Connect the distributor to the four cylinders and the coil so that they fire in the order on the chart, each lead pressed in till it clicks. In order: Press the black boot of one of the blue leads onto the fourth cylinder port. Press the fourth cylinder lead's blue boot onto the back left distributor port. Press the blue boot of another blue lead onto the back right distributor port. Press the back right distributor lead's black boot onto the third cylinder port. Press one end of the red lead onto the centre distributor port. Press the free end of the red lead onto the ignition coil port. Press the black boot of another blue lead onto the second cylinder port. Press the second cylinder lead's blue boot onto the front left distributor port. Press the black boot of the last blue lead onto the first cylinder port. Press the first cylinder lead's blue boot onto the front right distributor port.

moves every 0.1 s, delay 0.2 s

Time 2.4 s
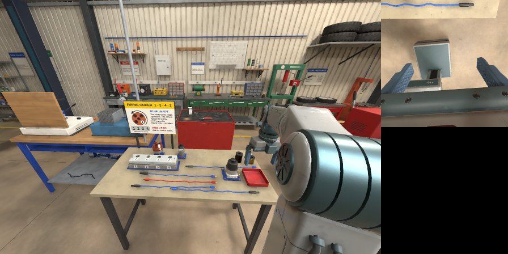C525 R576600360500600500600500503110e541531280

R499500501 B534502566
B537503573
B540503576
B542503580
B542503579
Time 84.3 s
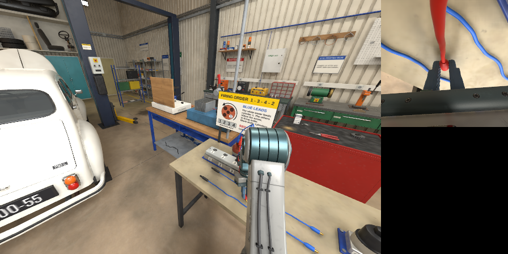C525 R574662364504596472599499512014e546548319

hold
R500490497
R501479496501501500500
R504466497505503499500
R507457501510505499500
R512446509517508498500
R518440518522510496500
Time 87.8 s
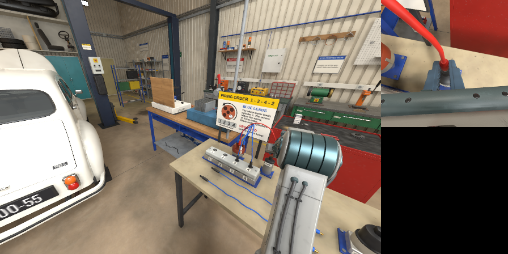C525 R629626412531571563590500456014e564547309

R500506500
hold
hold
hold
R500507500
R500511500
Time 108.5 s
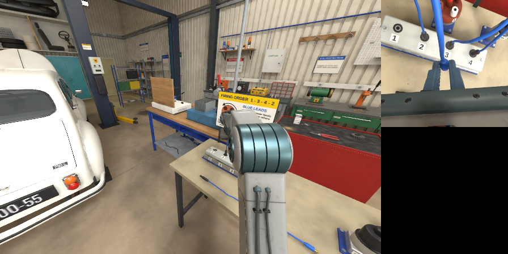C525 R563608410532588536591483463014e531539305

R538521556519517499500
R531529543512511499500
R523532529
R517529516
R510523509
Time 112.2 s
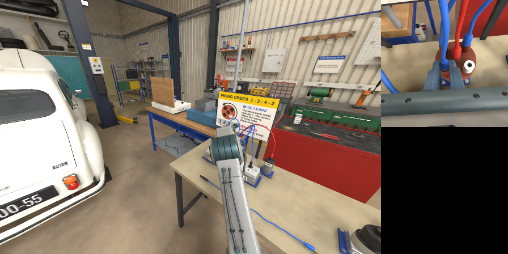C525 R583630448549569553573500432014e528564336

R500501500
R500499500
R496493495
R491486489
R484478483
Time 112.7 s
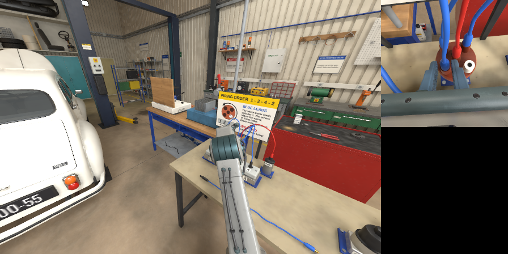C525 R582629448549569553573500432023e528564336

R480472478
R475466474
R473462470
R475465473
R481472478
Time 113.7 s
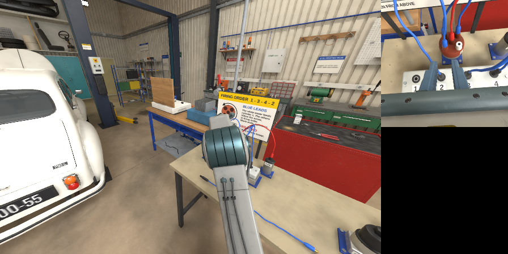C525 R566605430549569553573501432023e519546314

R489503488500502503500
R484506484499506509500
R482511483499511516500
R480519482499515522500
R477523479498518526500
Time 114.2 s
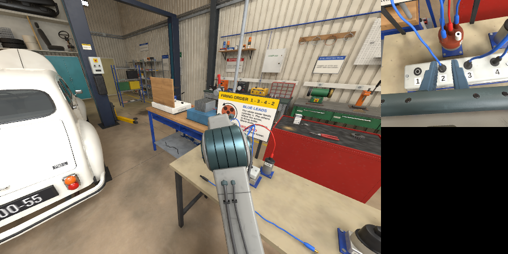C525 R561607425546574550568507427023e519544311

R476525479498519528500
R475525480498518528500
R476525481498518528500
R476524481498519528500
R475524481498519528500
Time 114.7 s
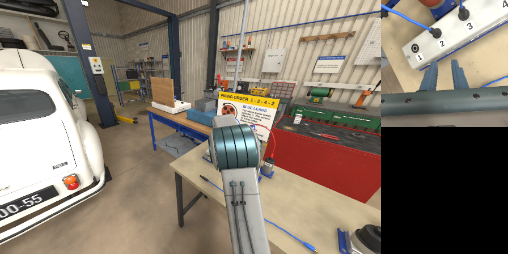C525 R548620414520591537532529410023e522542309

R475524481498518528505
R476523482499518528500
R476523483499519528504
R476523483498519528500
R477524484498518528504
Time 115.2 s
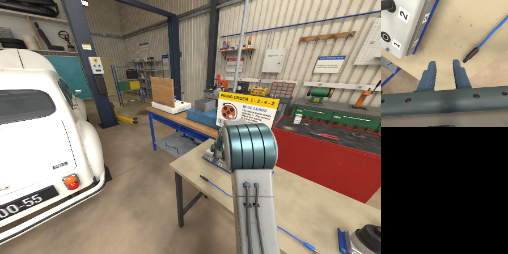C525 R536632405485593534484532407033e528540307

R480525486499518528500
R483526489499518527503e514505509
R488524493499516524500
R492521497499513520500
R496518499499508513500
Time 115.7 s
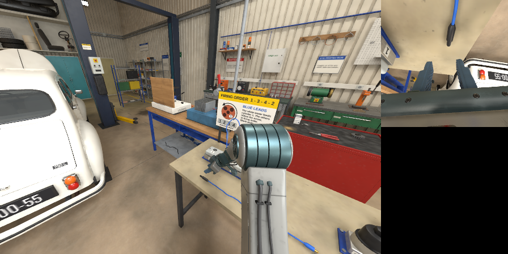C525 R525645398454578542443511419040e536541308

R498516499500504506500
R499510500
hold
hold
hold
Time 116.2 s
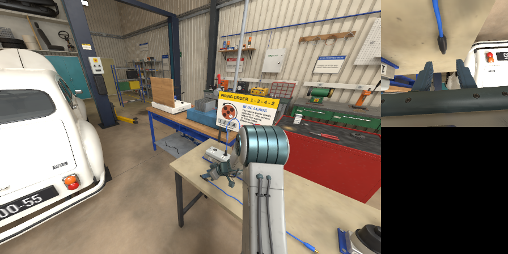C525 R523653397447571547434501425040e540544314

R500503500499500500496
R500508500499500500487
R500513501499501499500
R501517501499501499495
R500517500
R501515500499500500500
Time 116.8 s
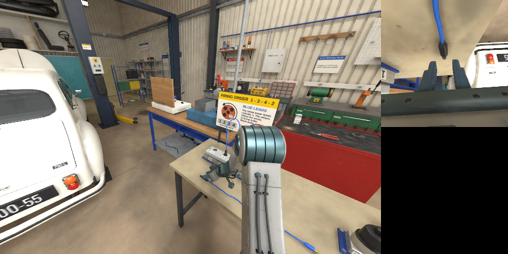C525 R523656397448572547433500425027e540546316

R501510500
R500506500
R500503500
R500501500500500500478
R500500500
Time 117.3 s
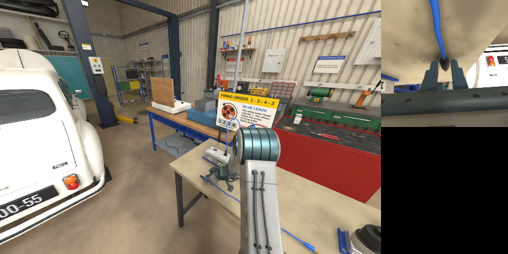C525 R523663397448572546433499426022e541549320

hold
hold
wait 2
R500491500
R501481501500499499500
R502474505500496494500
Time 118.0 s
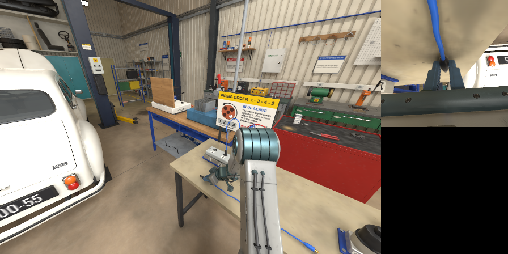C525 R523663397448572546433499426014e541549320

R503473510501492489500
R504474515501487481500
R506475518501483475500
R507476521502480472500
R509477522502480472500
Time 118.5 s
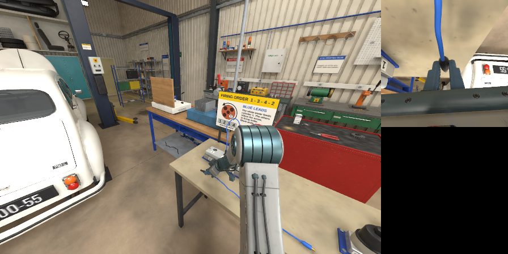C525 R525651401455579541443510419014e536544314

R510479524502480472500
R509479526501480472500
R509480527501480472500
R510479527502480472500
R511479527502480472500
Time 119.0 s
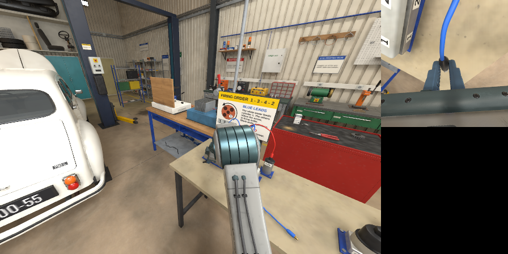C525 R529639413486594532486530406014e524546316

R512479529502480472500
R512480530502480472500
R513481530502480472500
R514482531502480471500
R516484532502481472500
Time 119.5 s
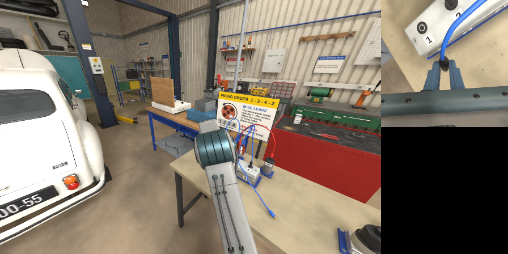C525 R535628428521591536536527411014e514553321

R519490534502482475500
R522498534502484478500
R520514529502490487500
R514527520501497495500
R508529510
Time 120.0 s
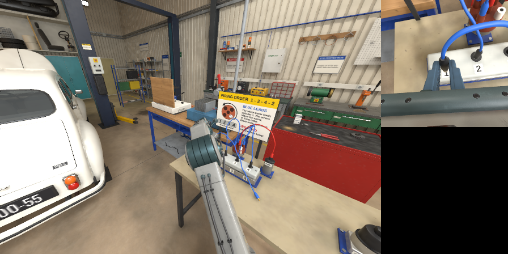C525 R543621443545575548569505428014e509562330

R503522503
R501511499
R500504499
hold
hold
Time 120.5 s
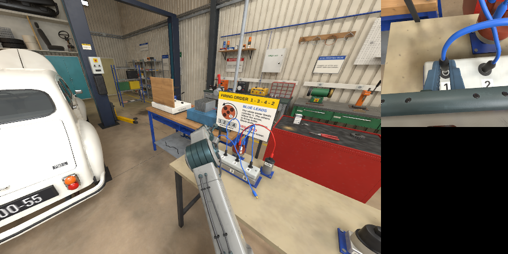C525 R548632450548571552573500431014e508569335

hold
hold
R500502499500500499500
R499505499501500498500
R499506499501500498500
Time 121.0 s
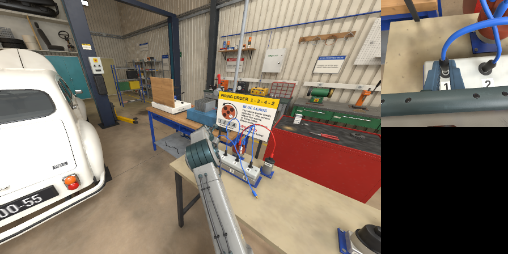C525 R547633450548571551573500431014e508569335

R499506500
R500507500
R500509500
hold
hold
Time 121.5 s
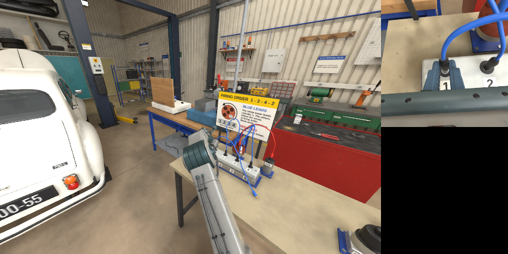C525 R547636450550569552573500431014e506570336

R500501500499500500500
hold
hold
R500508499
R500516499
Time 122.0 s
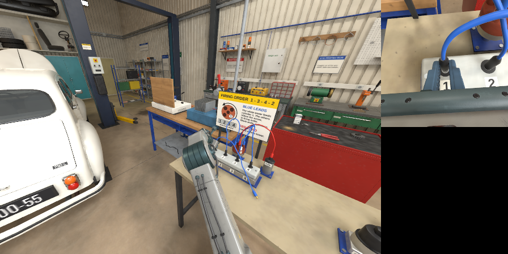C525 R547637450550570552573499432014e506571336

R500519500
R500517500499500500500
R501515500
hold
R501508500
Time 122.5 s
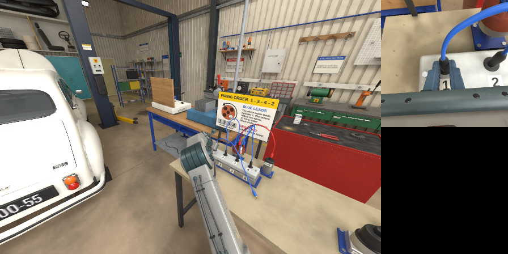C525 R547641451550568553573499432014e504573337

R501503500
R500500500
R500498500
R501497500
hold
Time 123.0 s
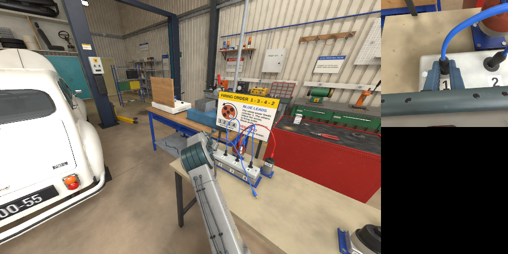C525 R547641450550569552573499432014e504573336

hold
R500498499
R500499499500500500515
R500499499500500500509
hold
hold
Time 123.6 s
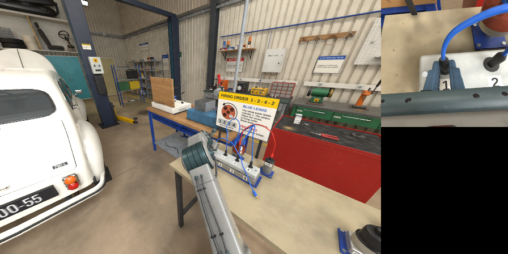C525 R547641450549570552573499432020e505572337

R499500500
R496494496
R492487491
R488481486
R486480485
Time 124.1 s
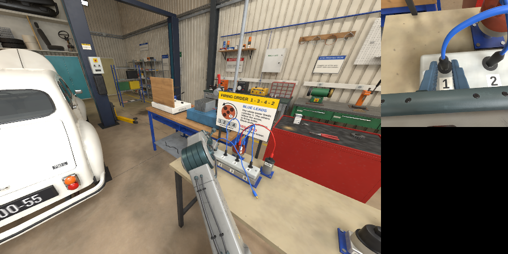C525 R546639449549570552573499432023e505572336

R490487490
R496495496
hold
hold
R498493494499499500500
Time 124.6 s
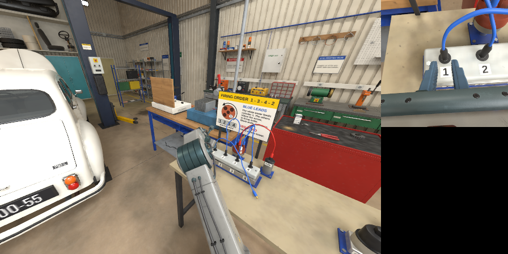C525 R541633444549570552573499432023e502566330

R497486487497498500500
R503480476493495501500
R512478468487491503500
R523475459482487504500
R530475452479485504500
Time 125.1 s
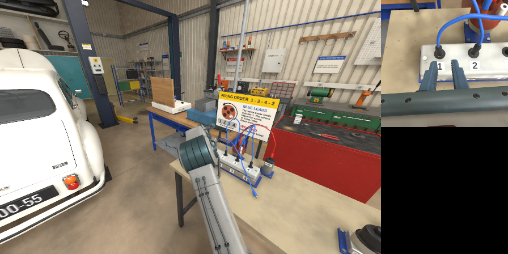C525 R542627437546574549577495436023e505560325

R534483447478485505500
R537494446477485505500
R538506445477484505500
R538514445477484505503
R537521446477485504500
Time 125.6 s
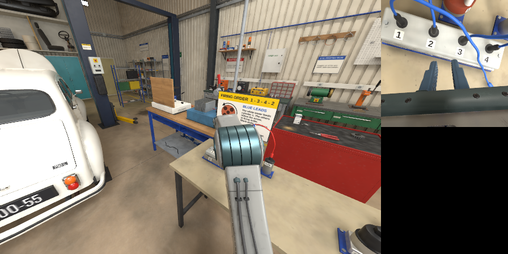C525 R558619412529592528591482463023e525544312

R536526447477485504508
R536529448477485505500
R536530448477485505506
R535533450477485504500
R533534454478485504503e512512518
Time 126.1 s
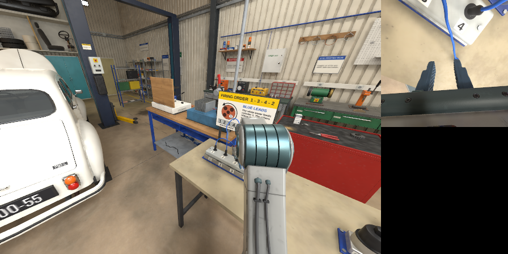C525 R577631384518598495598482497038e538541309

R527535464480487504500e510515522
R518534476484489503500
R509528489490493501500
R504521498495497500500
R500511502
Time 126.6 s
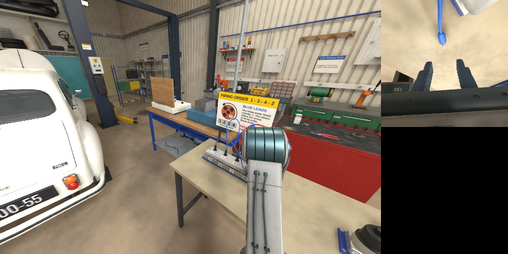C525 R591649365516593466597493525040e544547318

hold
R500500500
hold
hold
hold
R499503501500499502495
